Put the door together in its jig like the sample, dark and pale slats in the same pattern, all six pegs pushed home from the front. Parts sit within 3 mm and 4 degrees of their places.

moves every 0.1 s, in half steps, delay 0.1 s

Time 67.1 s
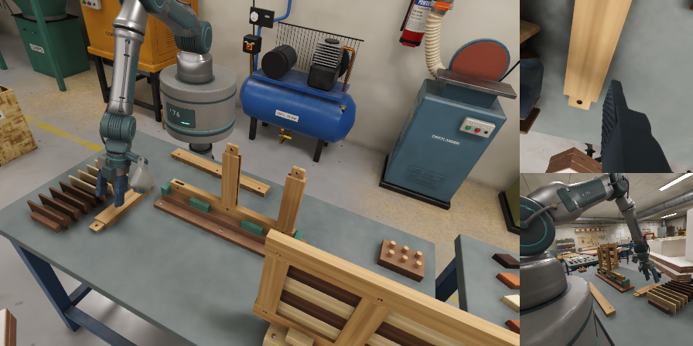C539 R407680418489596476591500458060e426540488

hold
hold
R501498502
R503498500
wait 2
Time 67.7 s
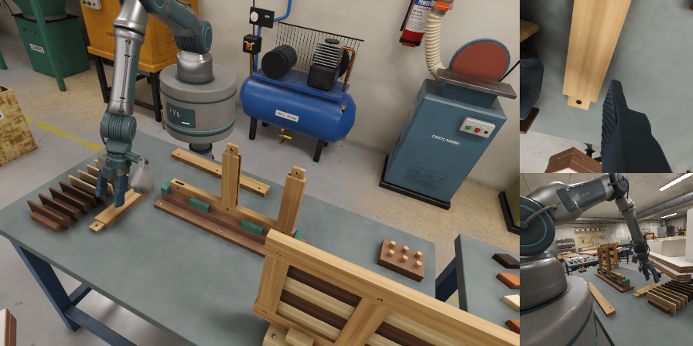C539 R408680418489596476591500458060e427540488

hold
R498516504
R498536504
R497548503
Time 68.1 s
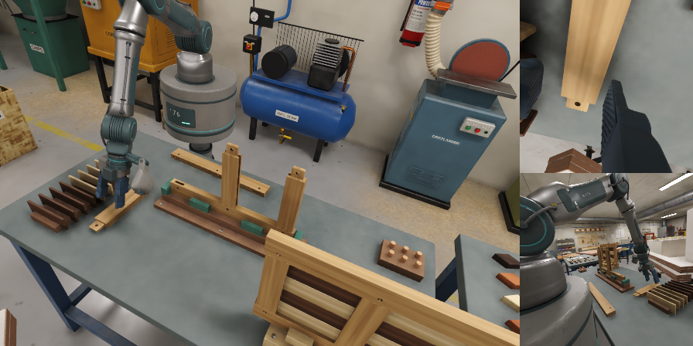C539 R407684418489596476591500458060e426543486

R498546501
R497536503
R498524504
R498512504
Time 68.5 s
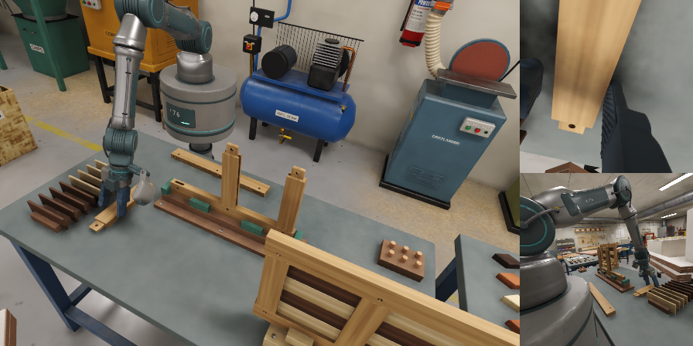C539 R407692418489596476591500458060e425549484

hold
hold
R500496503500502500480
hold
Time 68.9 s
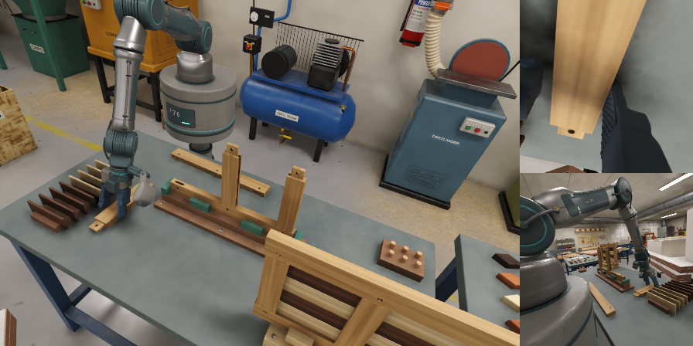C539 R407693419489596476591500458060e425550483

R500496500500500500500
hold
hold
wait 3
R500474503
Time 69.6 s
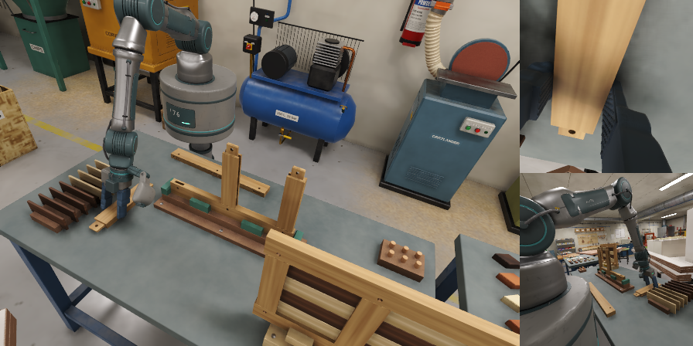C539 R407693418489596476591500457049e425550483

R501454504501498502500
R509450508507490505500
R517462514512480511500
R520470515516474516500
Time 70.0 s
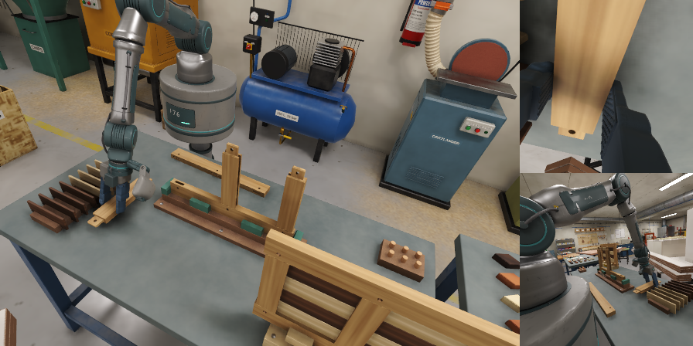C539 R408685419487597478593504462049e428544486

R518472516517470517500
R516474516517470517500
R513472515515472519500
R510472515517472520500
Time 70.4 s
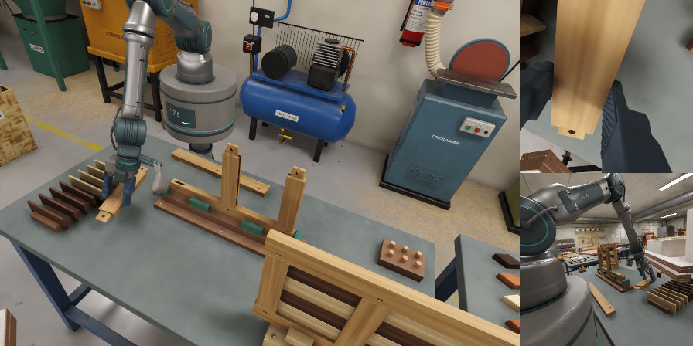C539 R411680422479597486597519484049e434540487

R510472515515472521500
R510474515515472521500
R510472515513474523500
R510470515513474523500
